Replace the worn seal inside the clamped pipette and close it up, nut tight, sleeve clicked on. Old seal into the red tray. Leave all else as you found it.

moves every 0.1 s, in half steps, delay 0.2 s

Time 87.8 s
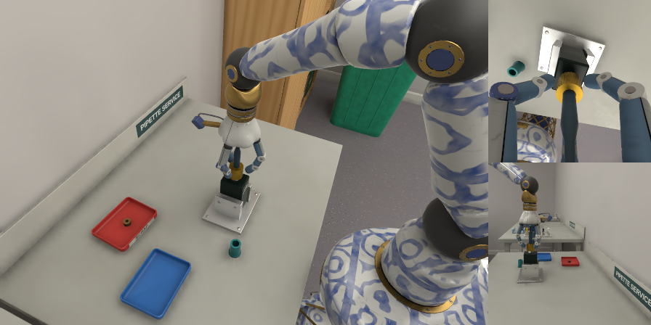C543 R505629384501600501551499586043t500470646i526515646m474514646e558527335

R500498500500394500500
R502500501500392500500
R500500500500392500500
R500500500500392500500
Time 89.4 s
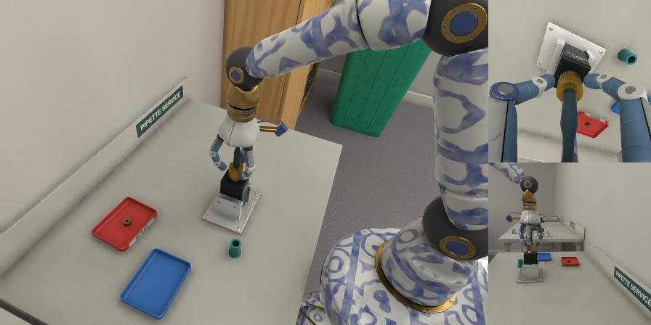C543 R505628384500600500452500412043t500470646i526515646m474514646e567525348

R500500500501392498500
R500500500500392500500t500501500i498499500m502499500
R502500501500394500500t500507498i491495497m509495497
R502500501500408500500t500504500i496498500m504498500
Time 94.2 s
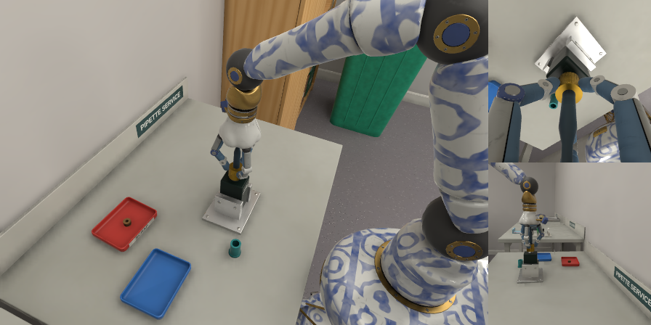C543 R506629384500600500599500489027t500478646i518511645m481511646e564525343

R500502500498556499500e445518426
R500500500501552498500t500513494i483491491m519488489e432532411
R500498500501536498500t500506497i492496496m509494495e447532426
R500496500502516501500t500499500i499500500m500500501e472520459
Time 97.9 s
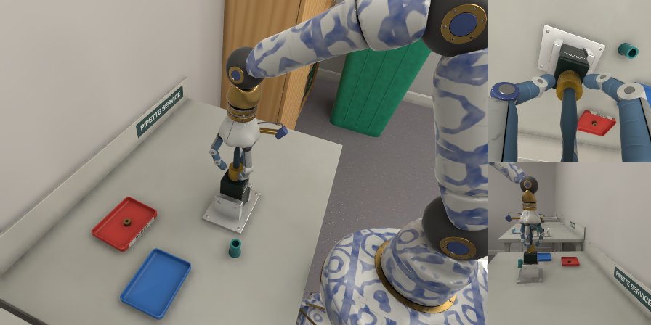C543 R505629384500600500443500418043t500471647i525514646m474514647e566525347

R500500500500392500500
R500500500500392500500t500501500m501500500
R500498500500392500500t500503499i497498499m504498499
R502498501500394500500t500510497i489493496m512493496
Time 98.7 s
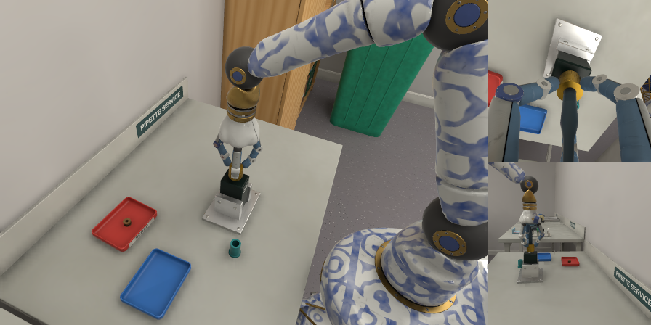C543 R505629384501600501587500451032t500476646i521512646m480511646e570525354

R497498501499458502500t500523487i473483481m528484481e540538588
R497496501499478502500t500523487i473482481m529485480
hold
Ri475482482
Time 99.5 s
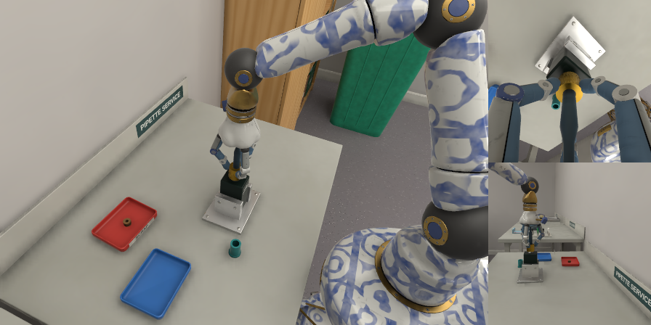C543 R505629384501600500598499481027t500479645i517512644m481510645e579533374

R498496499499604502500
R500496500502606501500
R500494500502606501500
R500494500500606500500
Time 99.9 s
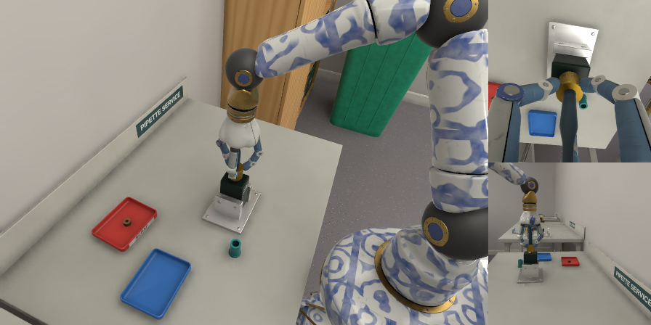C543 R505629384500600500565500424027t500478645i518511645m482511645e578532372

R500496500500604500500
R500494500502604501500
R500494500502606501500
R500496500502606501500
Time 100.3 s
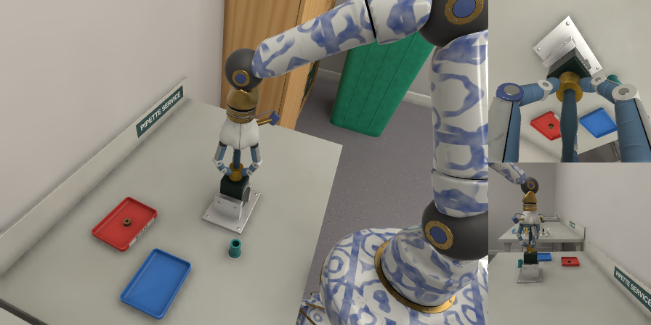C543 R505629384501600500501500400027t500478645i518511645m482511645e575529365

R502494501499604502500m527484482
R502494501499604502500
R502494501500604500500
R502494501500606500500
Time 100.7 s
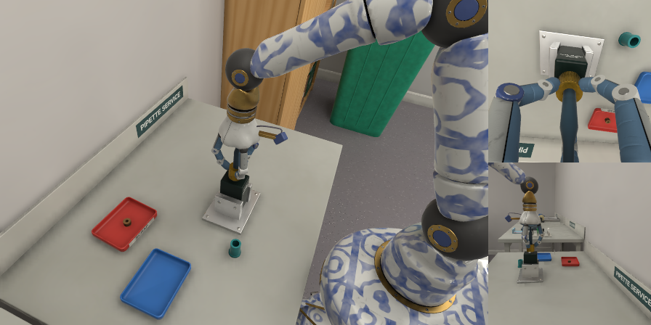C543 R505629384500600500423500437027t500478645i518511645m482511645e573527360

R502494501500606500500
R500494500500604500500
R500494500500604500500
R503494499502604501500
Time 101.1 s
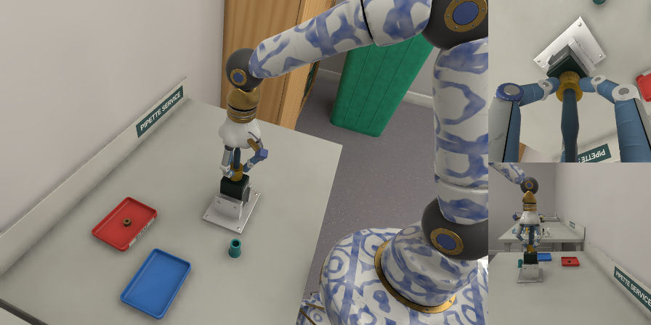C543 R505629384500600500400500502027t500478645i518511645m482511645e571526356

R503494499500606500500
R501494498500606500500
R500494500500604500500
R500494500500604500500
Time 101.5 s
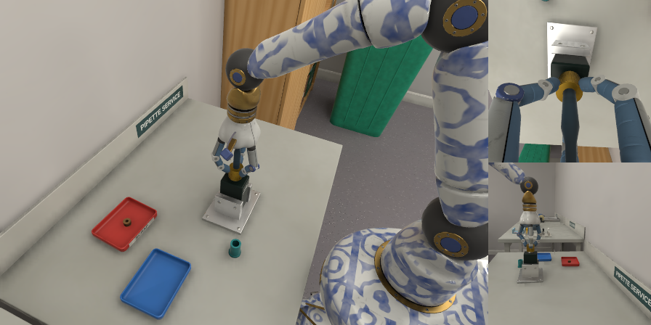C543 R505629384500600500439500579027t500478645i518511645m482511645e569525352

R500494500500606500500
R501494498500606500500
R501494498500604500500
R500494500500598500500
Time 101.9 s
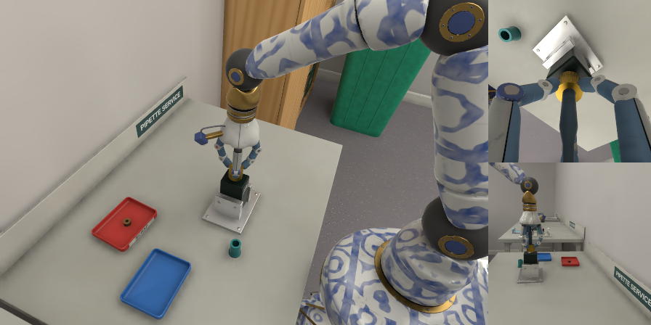C543 R506629384500600500514500599027t500478645i518511645m482510645e567525349

R500494500502580501500t500522488i473483480
R500494500502566501500
R500494500500560500500
R500494500500558500500
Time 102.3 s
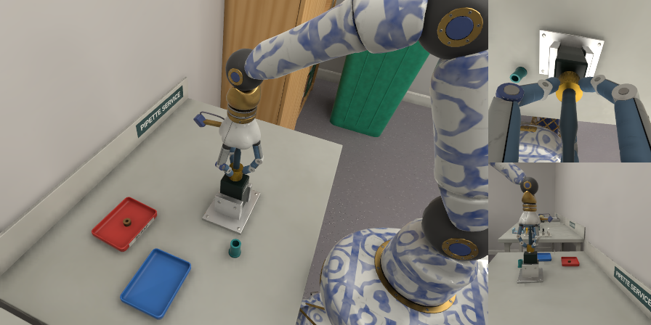C543 R506629384500600500568500573027t500478645i518511645m482511645e565525346

R500494500500560500500
R500494500500560500500m526483482e501498498
R500494500500560500500
R499494502499554502500i470486480m524481483
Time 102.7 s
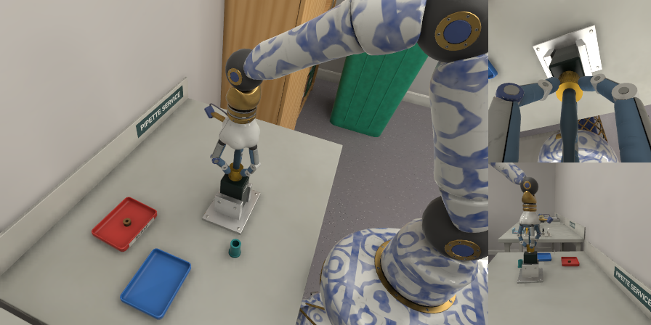C543 R506629384501600500594499535027t500478645i519509645m483512645e564525344

R500494500500538500500t500521489i471490482m522478483
R500494500500526500500i470492483m520475484
R501496498500520500500t500522489i470491481m521473482
R501496498500520500500
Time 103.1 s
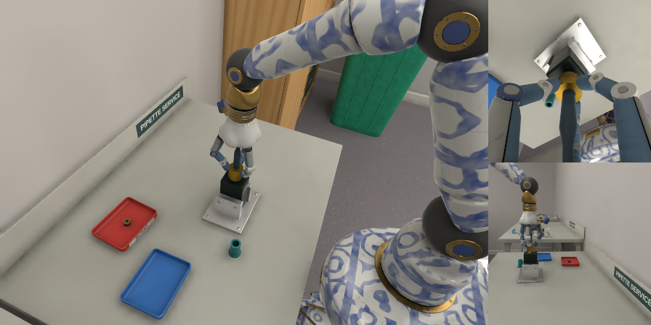C543 R506629384500600500600500496027t500479644i519507644m485516645e564525344

R501496498500520500500i470491481m521472481
R500500500500492500500t500522488i470492482m521472481
hold
Ri469493481m523476481
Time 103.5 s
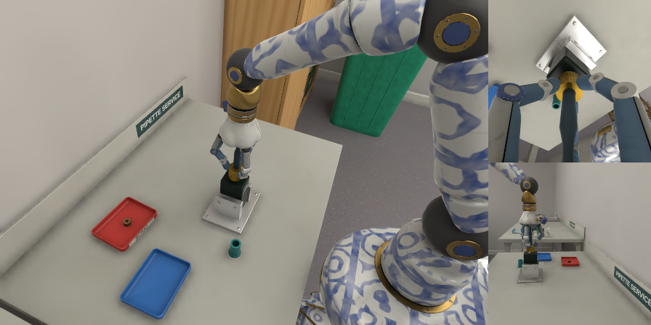C543 R506629384500600500599500483027t500478645i520507644m483513645e563525343

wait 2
Rt500512495i484494492m514489492
Rt500501500i500499500m501500500
Rt500499500i501499500m500501500
Rt500498500i501500500m499500500
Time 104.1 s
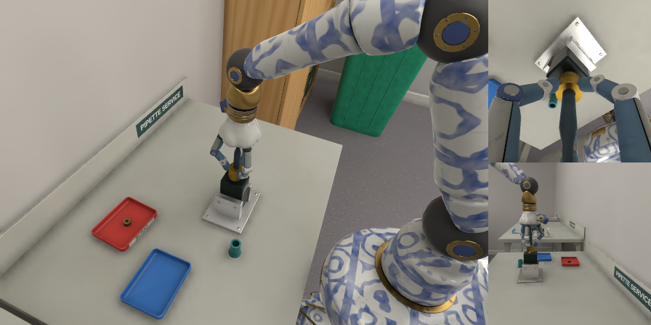C543 R506629384500600500600500491027t500478645i518509644m481511646e563525344

Ri501501500m498500500
Rt500498500
Rm498500500
Rm499500500
Rt500501500
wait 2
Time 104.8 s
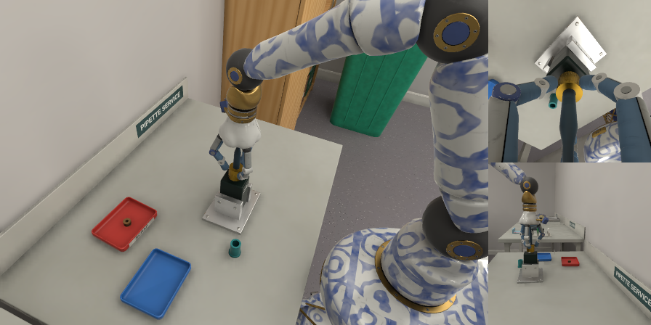C543 R506629384500600500600500490034t500475645i522510645m478513646e563525343

R500478500500484500500t500499500i501501500m498501500
R500452500500468500500t500498500i502502500
R502424501500462500500m498501500
R500406500500460500500t500498501i502503501m498501500
R502400496500462500500t500498501i502503501
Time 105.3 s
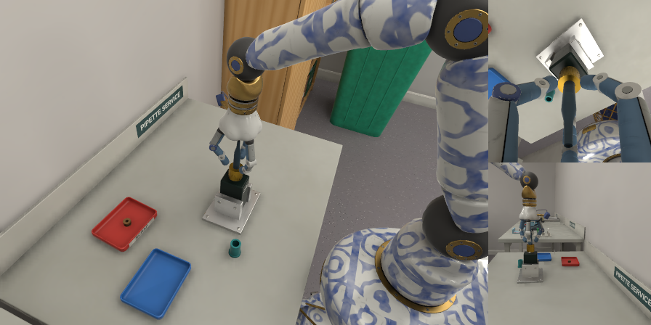C543 R506624384500600500600500502036t500474645i522511645m477513646e566524343

R503404493500462500500t500498501i502502501
R502428477500462500500
R503454453501462498500t500499500
R504482425499462497500t500499500
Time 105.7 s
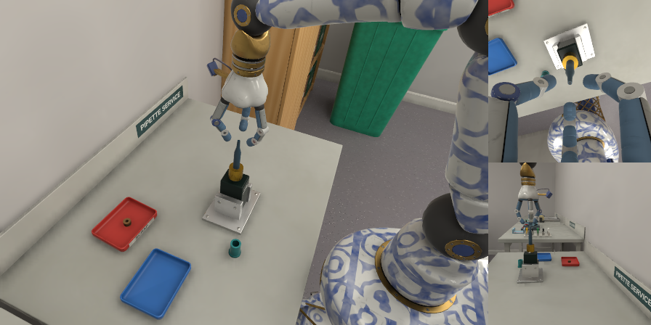C543 R506603383499600500595500531041t500472646i525514646m475514646e573521340

R506502407498462499500
R507520400500462500500
R508534403500462500500
R504558421498462499500
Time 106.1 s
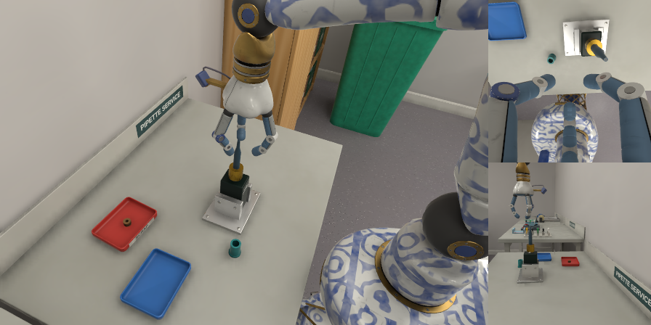C543 R507598368500600500582500557042t500471646i525514646m475514646e580518335

R503580444498462499500
R500596470498462499500
R501604487500462500500
R501606498499462502500
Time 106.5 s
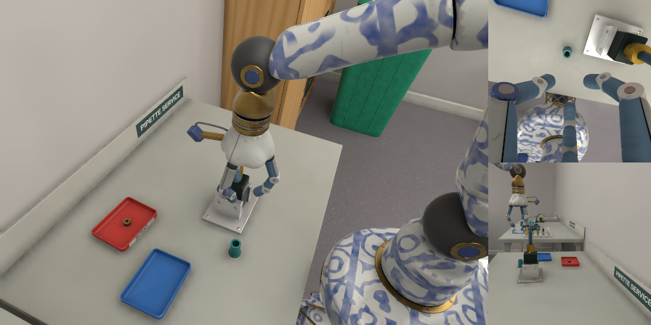C543 R508613350500600500559499581042t500471646i525514646m475514646e581518332

R499604502499462502500
R499600502500462500500
R500592500500462500500
R502570501499462502500
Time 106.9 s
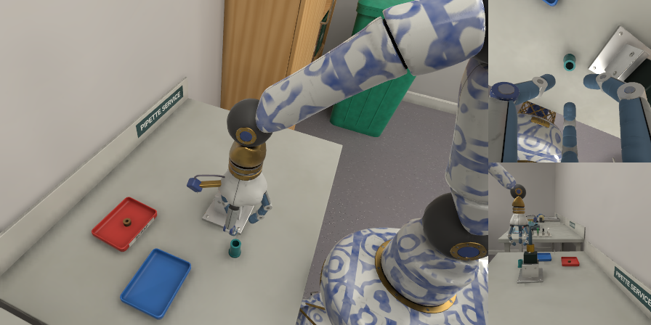C543 R508637349501600500533500594042t500471646i525514646m475514646e571521335

R502544501501466503500
R500520500501478503500
hold
R500500500500500500500
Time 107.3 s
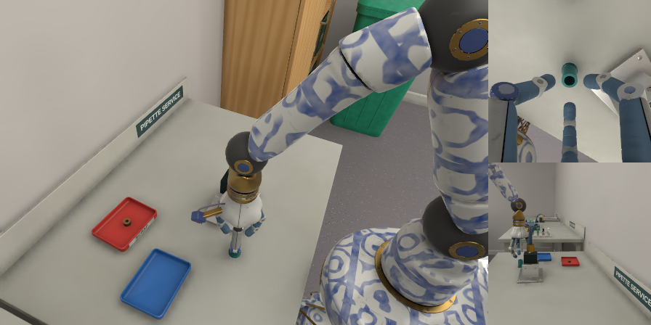C543 R508650349500600500507500600042t500471646i525514646m475514646e561526338

hold
R500502500
R500512500
R500524500t500502500i498499500m501499500
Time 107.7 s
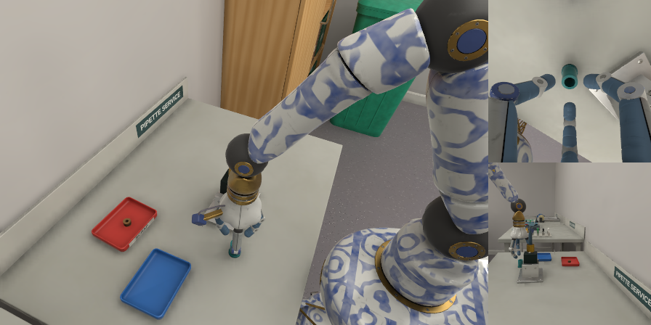C543 R508651349500600500506500600042t500471646i525514646m475514646e560526339

R500536500t500501500
R500544500t500505499i493496498m507496498
R498538499t500503500i498499500m503499500
R498526499t500504499i495498499m505497499
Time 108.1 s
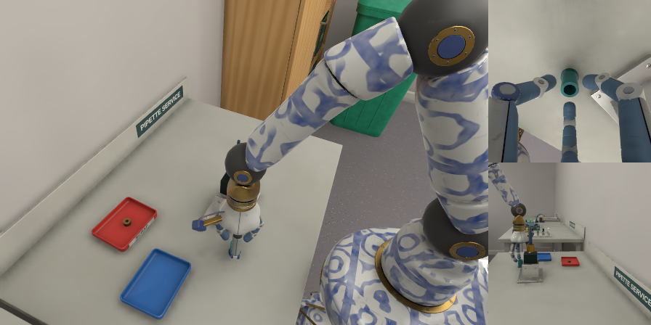C543 R508656349500600500506500600040t500472646i524514646m476514646e557528340

R500512500t500500501i501501501m499500501
Rt500502499i497498499m503498499
Rt500499501i502501501m498501501
Rt500501501i500500501m500500501
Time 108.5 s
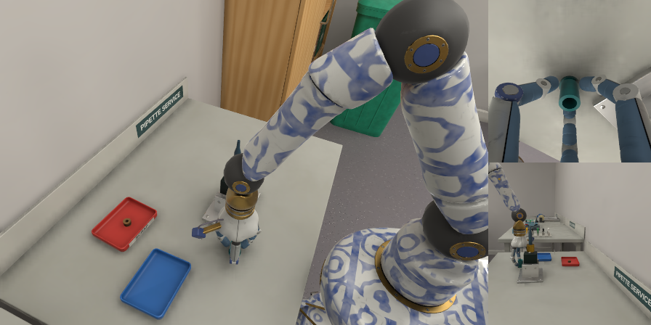C543 R507662349500600500506500600030t500476646i519511645m481511645e552531340

Rt500503501i498499501m502499501
Rt500505500
Rt500503500i498499500m502499500
Rt500504498i495497498m505497498
Rt500502500i498499500m502499500
Rt500504499i496498499m504498499
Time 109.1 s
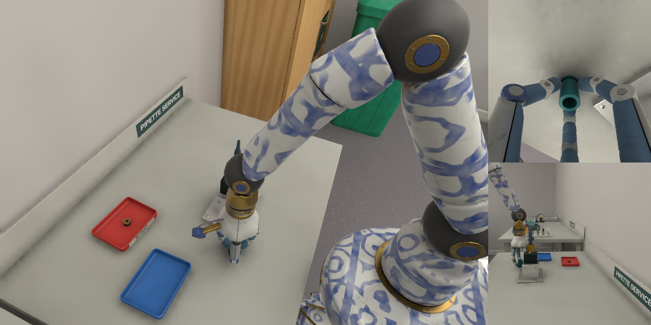C543 R507662349500600500506500600025t500480647i518510646m482510646e552531340

Rt500508497i491495496m509495496
Rt500512494i485491491m515491491
Ri486492492m514492492
Rt500510495
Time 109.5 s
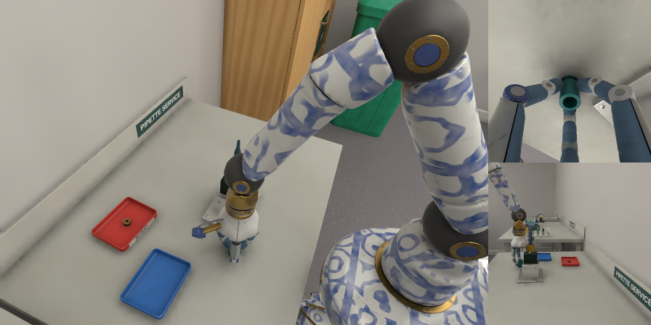C543 R507662349500600500506500600021t500482646i516509646m484509646e552531340

hold
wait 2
R500478500500492500500
R500454500500484500500e534478506
R502426501500480500500e554470502
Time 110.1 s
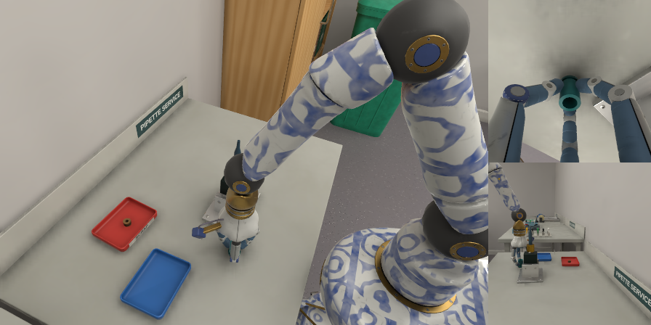C543 R507662349500600500506500600019t500483646i515509645m485509645e552531340

R502406501498480499500
R501394498499480497500
R500392500501482498500
R500392500500482500500
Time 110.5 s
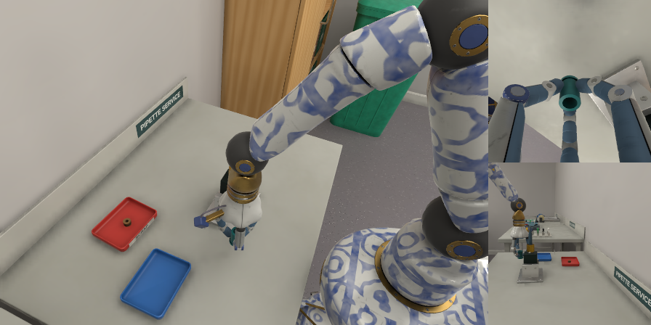C543 R508647349499600500492500600019t500483646i515509645m485509645e564525340

R500392500498480499500
R499392502499480497500
R499392506499482497500
R498398523498482499500
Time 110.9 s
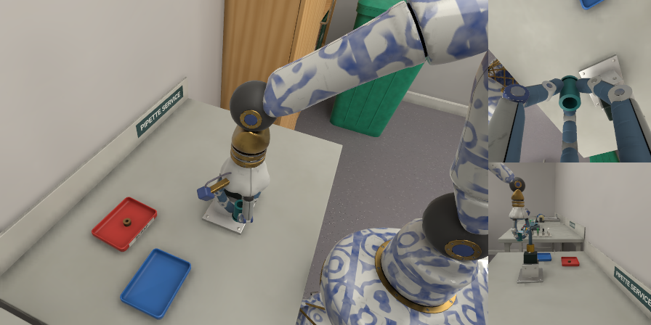C543 R507623349499600500478500597019t500483646i515509645m485509645e577519335

R496410544500480500500
R493434569501480498500
R494456589501482498500
R492474602500482500500
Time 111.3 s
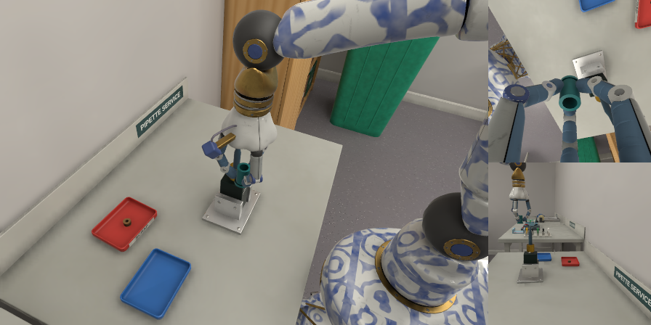C543 R507603353499600500466500594019t500483646i515509645m485509645e584517333

R492488602500480500500
R495508585501480498500
R497524562501480498500
R498532534502482501500
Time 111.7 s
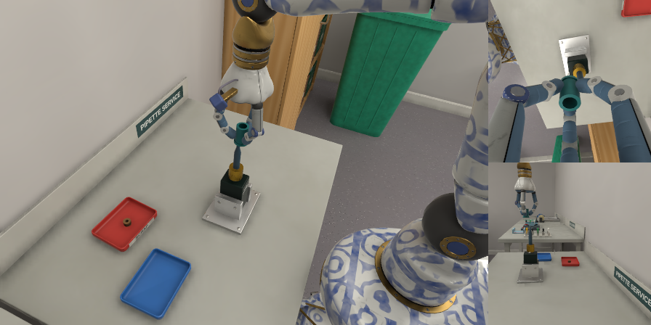C543 R506594372500600500452500588019t500483646i515509645m485509645e579519339

R499532513502484501500
R499520502500490500500m513491492
R500506500500496500500
R501500498
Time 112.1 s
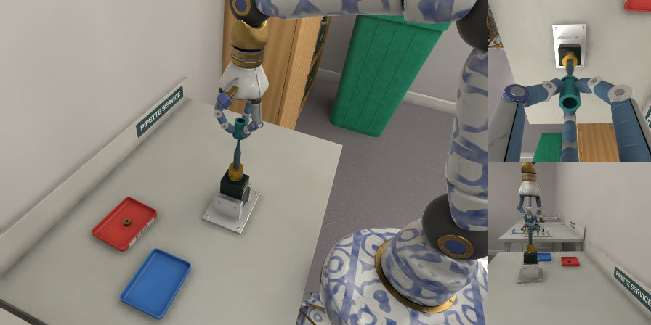C543 R505600384500600500440500580019t500483646i515509645m485509645e575521344

hold
hold
hold
R500518500t500519490i476487485m523486485
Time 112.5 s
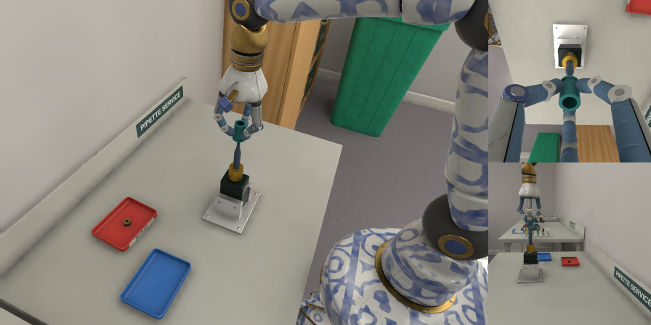C543 R505601384501600500437500578019t500483646i515509645m485508645e574521344

R500538500t500529481i465481471m534480471
R499550502t500531479i464480468m536479468
R502554501
R500556500
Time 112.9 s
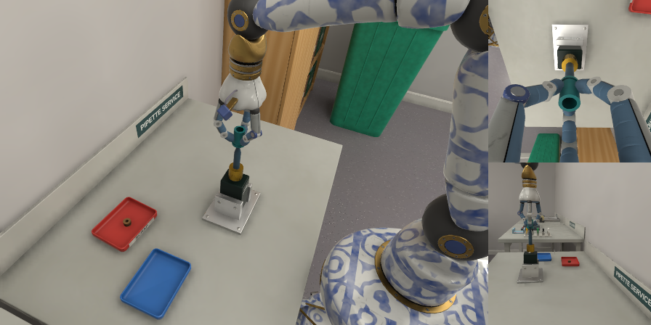C543 R505605384501600500437500578018t500483645i514509645m485508645e574521345

R500554500i465479468
R500546500
R500534500
R500524500
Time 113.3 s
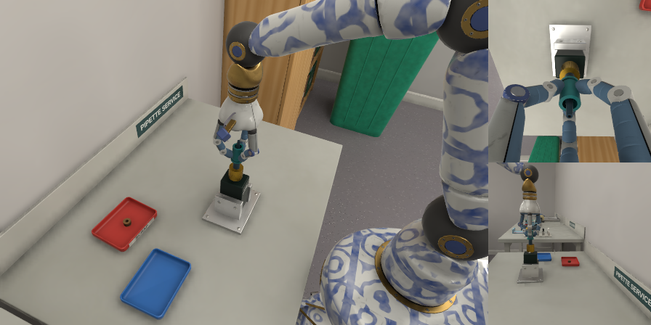C543 R505619384501600500437501578017t500484645i514509645m485508645e571523347

R500520500
R500516500
R500520500
R499526502
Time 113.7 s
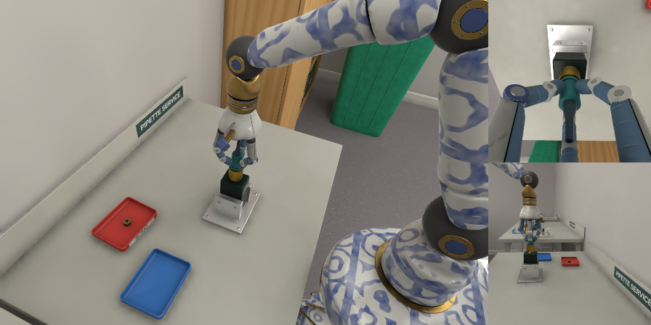C543 R505624384500600500437500578017t500484645i514509644m485508645e569524348

R499530502500500500500
hold
hold
R499522502
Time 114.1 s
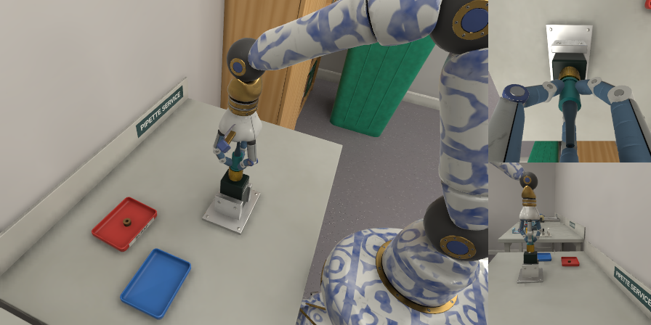C543 R505624384499600501437499578017t500484644i513509644m485508644e568524348

R500516500
R500510500
R500506500
R499500502
R499496502
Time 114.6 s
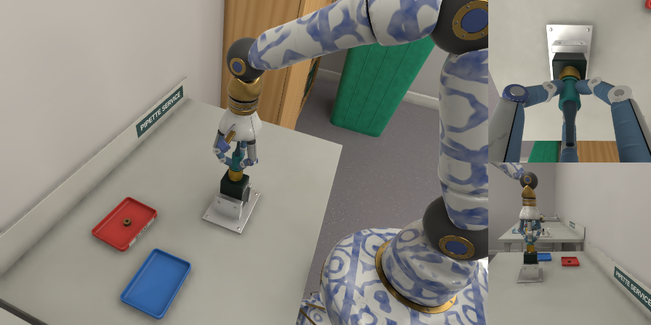C543 R505624384500600500437500578017t500484644i513509644m485508644e569524348

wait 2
Rt500524486i472483479m529484479
Rt500509496i489494494m511494494
R500498500t500499500i499500500m500500501
Ri501501500m499500500
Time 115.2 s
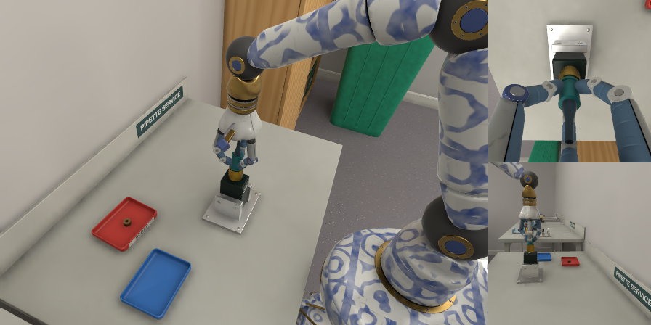C543 R505624384500600500437500578018t500483645i514509644m485508645e569524348

Rt500499499m499501499
Rt500499499i501501499m499501499
hold
Rt500499500
R502496501t500498500i502501500m498501500
R500482500t500490501i509505501m492505501
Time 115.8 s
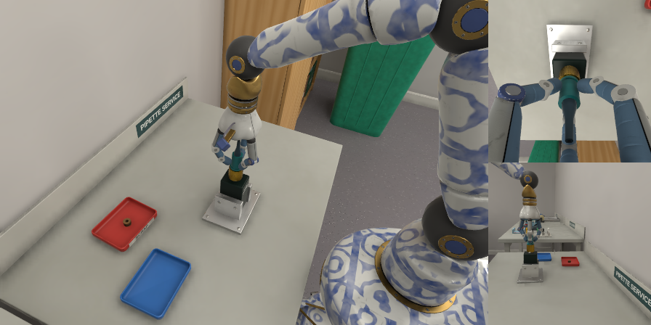C543 R505624384500600500437500578024t500480645i516510644m482509645e569524348

R500466500t500484502i515508502m487509502
R500442500t500481502i517509502m484510502
R502422501t500487501i513507501
R503412499m493504500
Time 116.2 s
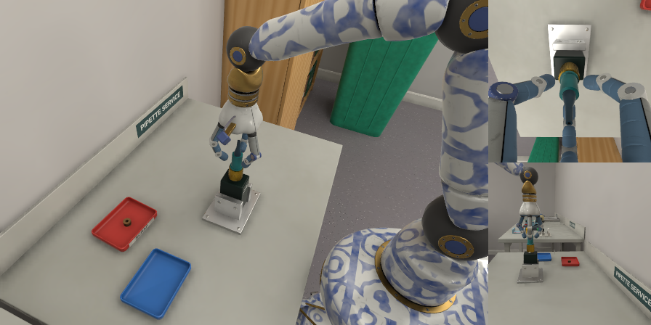C543 R505618384500600500437500578048t500467646i527516646m473515646e570523347

R503412497
R516424489
R530440482m499501500
R544456474
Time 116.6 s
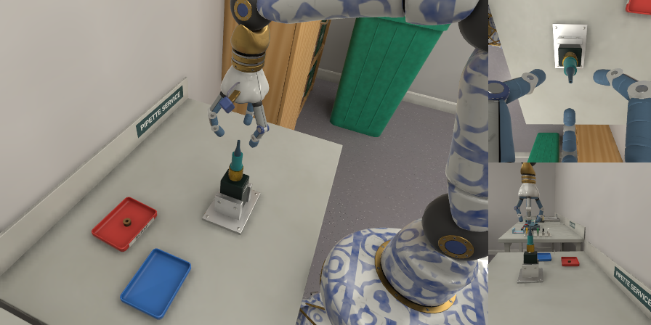C543 R506599383500600500437500578069t500458647i536521646m464521647e575521343

R550472470
R542484475
R527492483498500499500
R515498491
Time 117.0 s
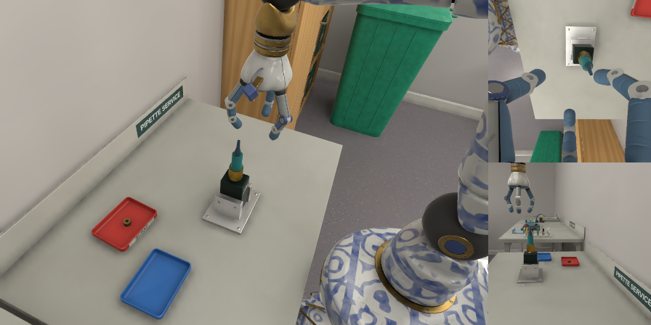C543 R516591378500600501437499578069t500457647i537521646m463521647e585517337

hold
R500500500
hold
hold
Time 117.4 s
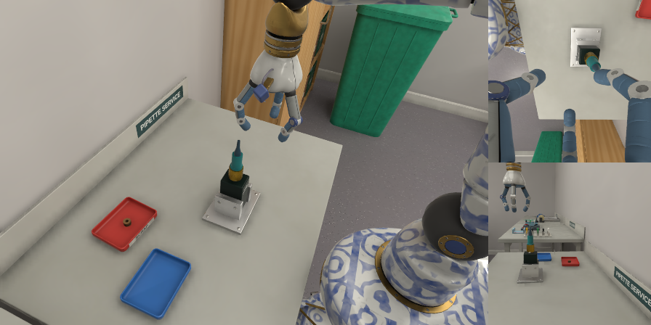C543 R518590376500600500437500578069t500457647i537521646m463521647e588517334

hold
hold
hold
hold
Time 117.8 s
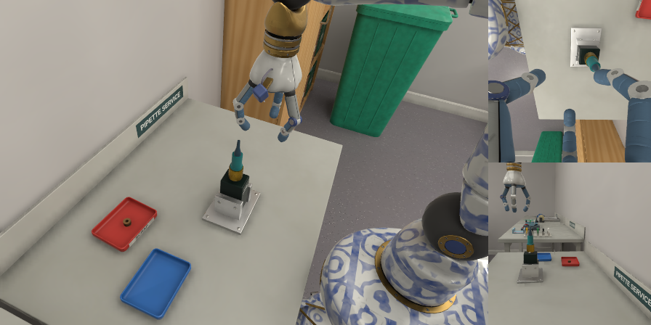C543 R518590376500600500437500578069t500457647i537521646m463521647e588517334

hold
hold
hold
hold
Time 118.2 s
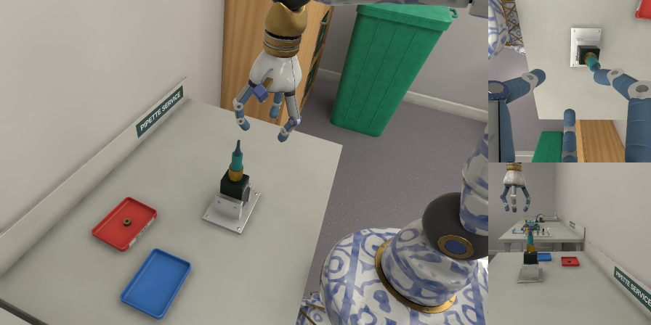C543 R518590376500600500437500578069t500457647i537521646m463521647e588517334

done
